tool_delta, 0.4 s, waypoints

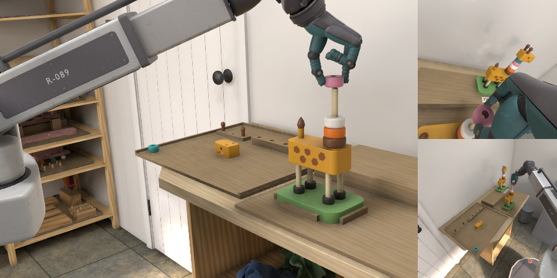R 232 160 933, -1 99 17, 100 0 7, 12, tips 15 23 122, 16 67 123, 7 32 70, -8 28 65, -17 31 57. Base. Camera 447, -2 27 96, 100 6 0

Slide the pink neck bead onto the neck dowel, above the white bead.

R498502509500500500488t501518495i502482496m500500500r500500498l500500501 B500500500
